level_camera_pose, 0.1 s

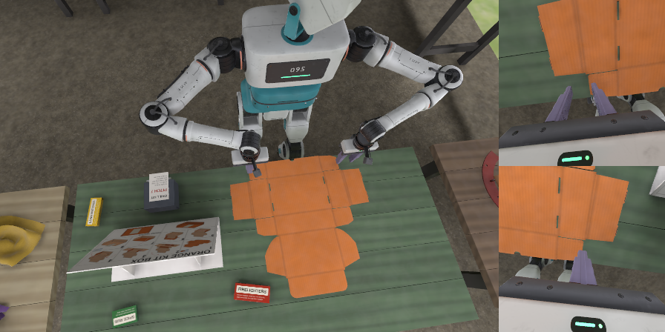R 13 989 356, 0 100 0, -99 0 -13, 0. L 428 1018 415, 0 100 0, -99 0 -14, 48. Base. Camera 1053, 1 94 35, 100 -1 0
R503747339500600500401500487000 L607754354500600500401500486048 B500500500

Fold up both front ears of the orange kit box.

R498755339500600500401500487000 L607760354500600500401500486011
